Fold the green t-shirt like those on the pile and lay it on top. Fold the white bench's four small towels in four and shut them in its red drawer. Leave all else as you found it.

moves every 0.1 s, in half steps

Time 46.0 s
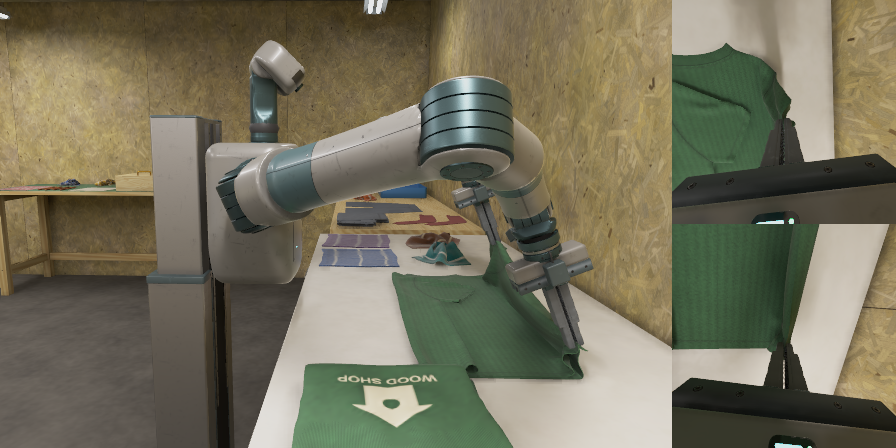C509 R605591457538593499593462499004e534498392 L608570581538593499593462499003e539493653

R507498473 L507498473 B496510501
R509498471 L507498471 B496511500
R510498469 L508496469 B495512500
R510498468e490502491 L510496469 B495513500
R509498465 L510498468 B495514500
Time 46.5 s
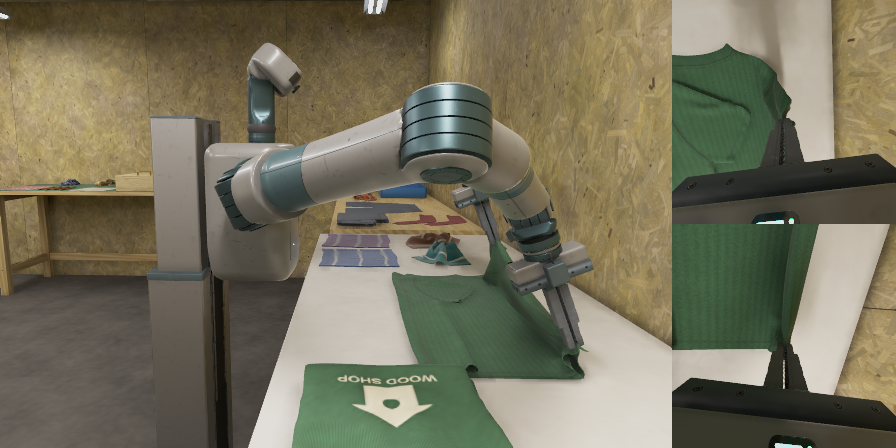C509 R605591457538593499593462499004e529500395 L608569581538593499593462499003e540492654

R511496466 L509498465 B495514500
R511498464 L511498464 B494514501
R512498462 L512498462 B494515500
R510496459 L512498460 B494515500
R512496462 L510498459e525496459 B494515500
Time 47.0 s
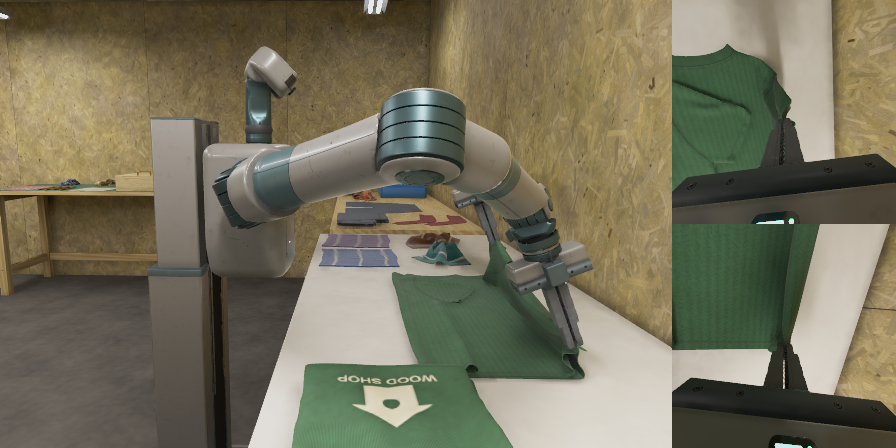C509 R605591457538593499593462499004e522501400 L608570581537593499593463499003e542492655

R512498462 L512498460e523494458 B494516501
R512498460 L512498460 B494516500
R512498460 L512498460 B494516500
R513496458 L512498460 B494516500
R513498458 L512498460 B494516501
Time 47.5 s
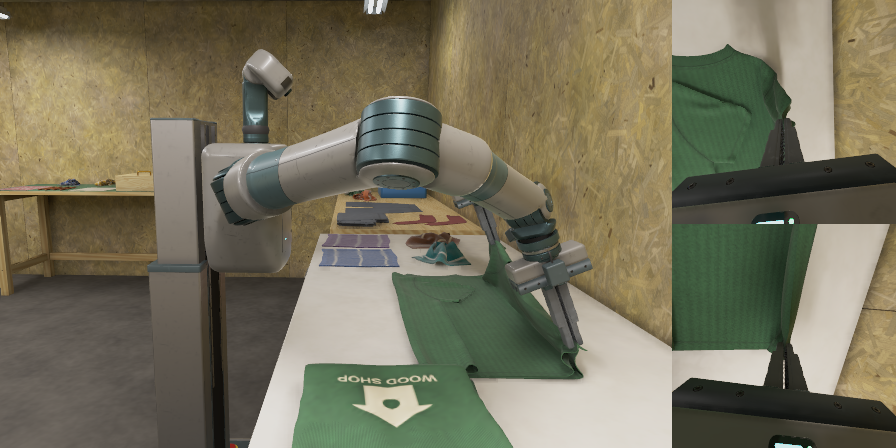C509 R605591457538593499593462499004e516502406 L608570581537593499593463499003e543491656

R512498460 L512498462 B495515501
R512498462e493502494 L512498462 B495515500
R512498462 L512498462 B494515500
R511496464 L512498462 B494515500
R509494465 L509496465 B495514500
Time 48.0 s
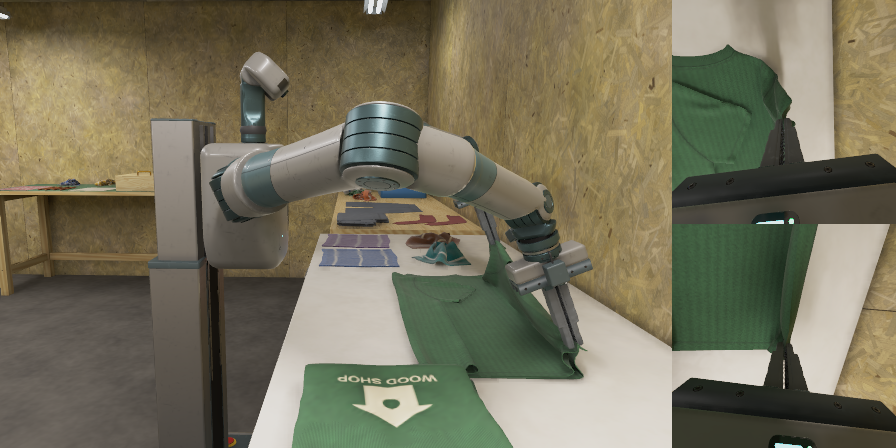C509 R605591458538593499593462499004e511503413 L608569581538593499593462499003e544491657

R511496466 L511498466 B495513500
R511498466 L510500468 B495512501
R510498469 L510498468e513502464 B495512501
R507496471 L509496471e511498466 B496512500
R508496475 L509496473 B496511500
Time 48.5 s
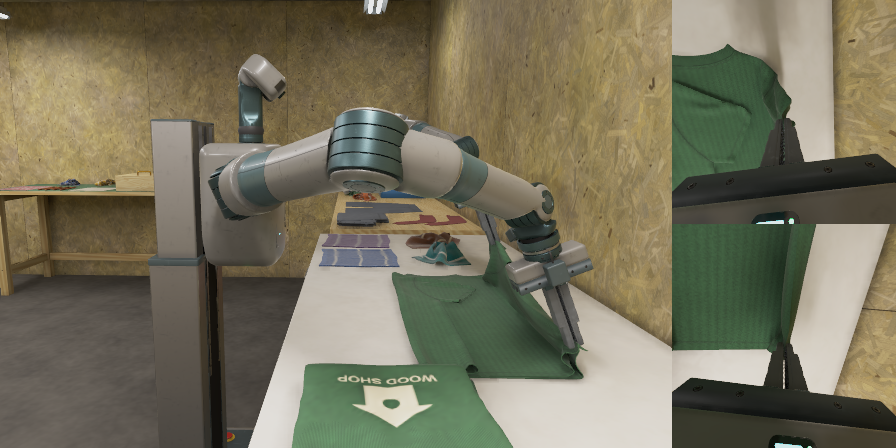C509 R605591457538593500593462499004e507505418 L608569581537593499593462499003e544491657

R508496475 L508498477 B496510500
R508498477 L506498477 B497509500
R505498479 L505498481 B497508500
R504498483 L504498483 B497506500
R504496484 L503498486 B498505500
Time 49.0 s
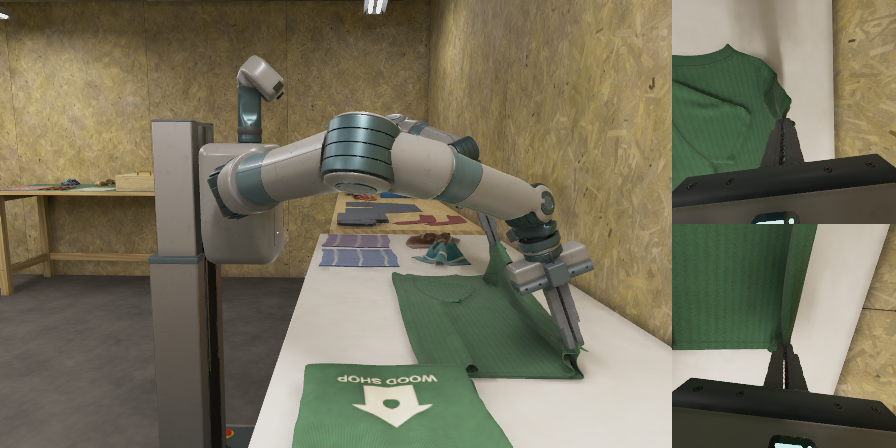C509 R605591457538593499593462499004e505506422 L608570581537593499593462499003e544491656

R501496488 L503496486 B498505500
R502498490 L502498490 B498504500
B499503500
R499496496 L499496498
hold
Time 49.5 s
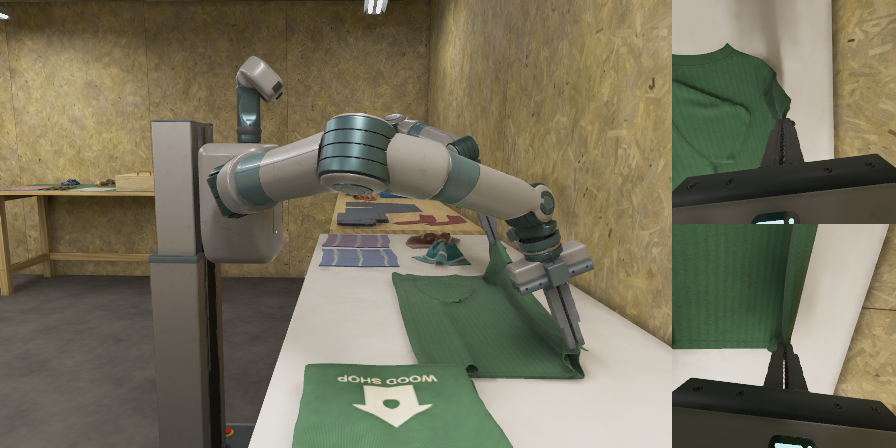C509 R605591457538593499593462499004e504506424 L608569581538593499593462499003e544492656

hold
hold
L498498501
hold
hold
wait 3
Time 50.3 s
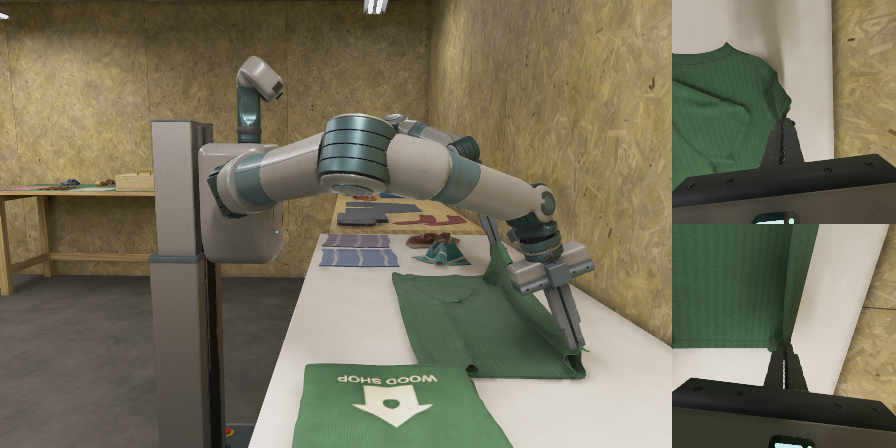C509 R605591457538593499593462499004e504506423 L608570580538593499593462499003e544492656

R489496501500500494500 L475498502500500494500
R481496501499500487500e472518479 L450498502499500487500
R473498501500500484500e464526472 L431502503500500484500
R471498501500500484500e462530472 L425506504500500484500
R473500501500500484500e463530474 L427516504500500485500
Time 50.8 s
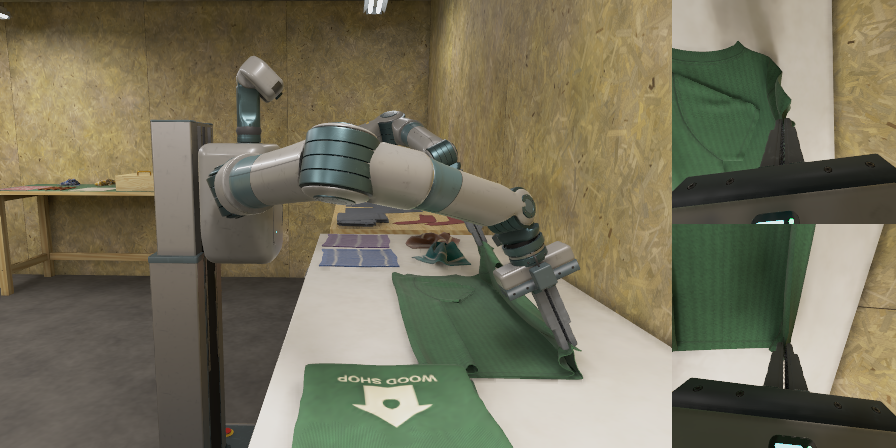C509 R601591456546589499589454499004e498509419 L597570580546589499589454499003e542489659

R477504502500500484500e463524476 L431524503500500485500
R477506502500500484500 L435530504500500485500
R477506502500500484500 L435534504500500484500
R477508502498500483500 L439540505500500484500
R479512503499500481500 L441544504498500483500
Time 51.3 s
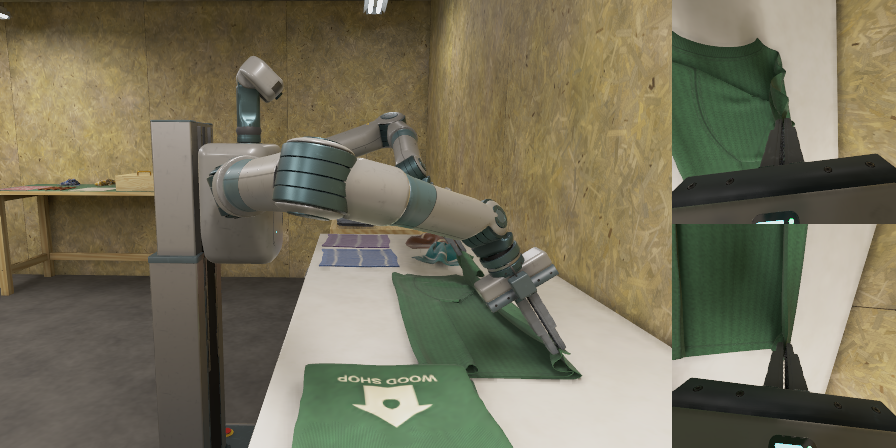C509 R597593456556583499583444499004e490514414 L584578581556583499583444499003e542490661

R481514503500500482500 L448550501498500485500
R483514504500500482500 L452556502500500485500
R485516502500500484500 L460560502500500484500
R487518503498500483500 L465562501500500484500e523554465
R489520501498500483500 L470564503498500483500e522562462
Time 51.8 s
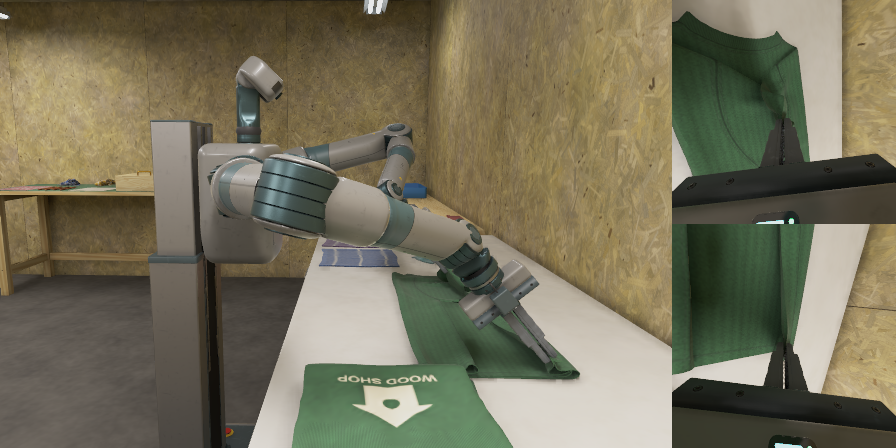C509 R594597457566575499575434499004e483519411 L576590581566576499576434499003e546499656

R489518501500500484500 L475562502498500483500
R491512502501498488500 L481544501
R495504503 L489524501500500494500
hold
hold
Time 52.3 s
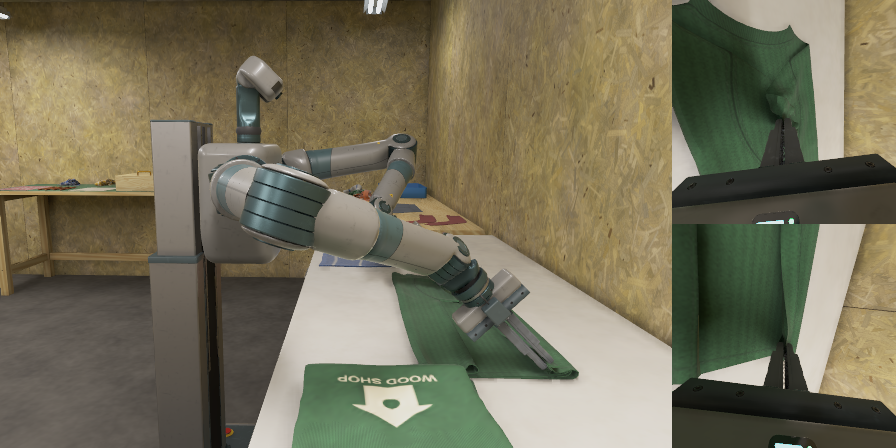C509 R593599457571571500571429500004e480523409 L573598581570571498571430500003e549508652

hold
hold
hold
hold
R499496504 L501496504
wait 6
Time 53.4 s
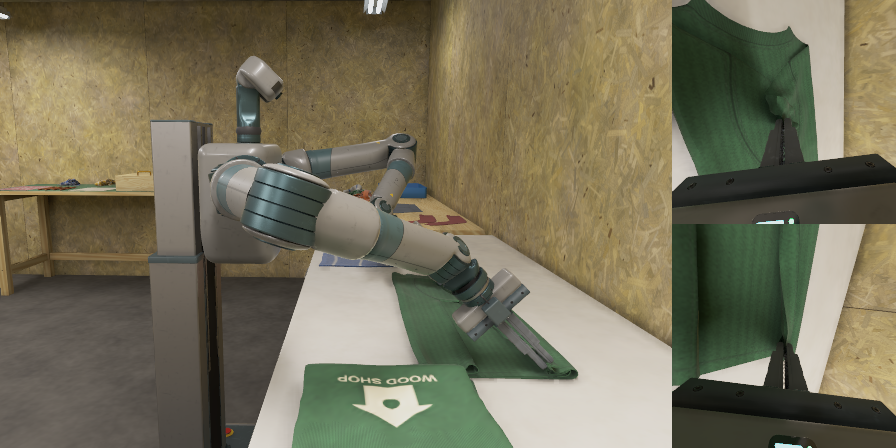C509 R593599457570571500571430500004e481523409 L573597581570571498571430500003e549508652

R487498503
R477496502498502500510 L498498501500500500511
R479494503 L500496502
R489490501500500500511 L501492502500500500510
R502488500 L506488501
